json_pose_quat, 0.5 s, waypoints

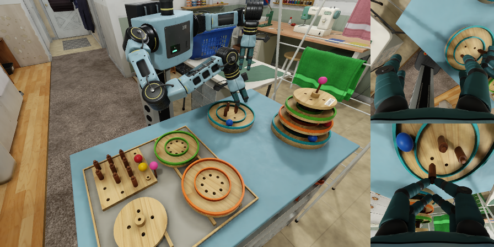R 506 -49 123, 31 26 -91, -66 75 0, 5, tips 18 -10 131, 19 11 131, -19 7 130, -19 -7 130. L 425 137 223, 0 0 -100, 41 -91 0, 112, tips 19 66 131, 19 -66 131, -19 -66 131, -19 66 131. Base. Camera 728 -740 555, -48 61 -63, 80 60 -3
{"right": {"position": [0.506, -0.049, 0.123], "rotation": [0.194, -0.343, 0.916, 0.072], "gripper": 0.005, "thumb": [0.018, -0.010, 0.131], "index": [0.019, 0.011, 0.131], "middle": [-0.019, 0.007, 0.130], "ring": [-0.019, -0.007, 0.130]}, "left": {"position": [0.425, 0.137, 0.223], "rotation": [0.001, -0.978, -0.208, 0.000], "gripper": 0.112, "thumb": [0.019, 0.066, 0.131], "index": [0.019, -0.066, 0.131], "middle": [-0.019, -0.066, 0.131], "ring": [-0.019, 0.066, 0.131]}, "base": [0.000, 0.000, 0.000]}

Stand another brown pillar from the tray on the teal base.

{"right": {"position": [0.507, -0.048, 0.110], "rotation": [0.195, -0.342, 0.916, 0.073], "gripper": 0.002, "thumb": [0.018, -0.009, 0.130], "index": [0.019, 0.009, 0.130], "middle": [-0.019, 0.008, 0.130]}, "left": {"position": [0.426, 0.137, 0.223]}}
